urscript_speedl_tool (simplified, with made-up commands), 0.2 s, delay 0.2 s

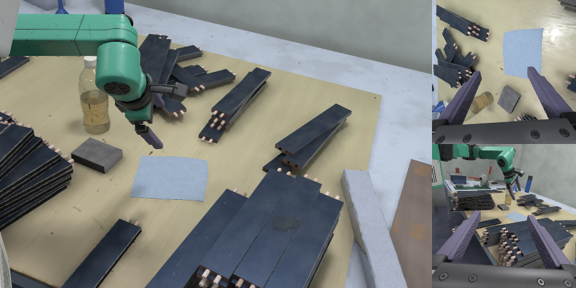R 126 463 281, -54 7 84, 84 -4 55, 80. L -74 551 764, 22 81 54, 4 55 -84, 80. Camera 755, 5 61 79, 100 -8 0

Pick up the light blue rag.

right: speedl(in_tool([0.000, 0.000, 0.000, 0.00, 0.00, 0.00]), a=5)
right: rq_move(0)
left: speedl(in_tool([-0.021, 0.029, 0.164, -0.12, -0.30, -1.52]), a=5)
left: rq_move(0)
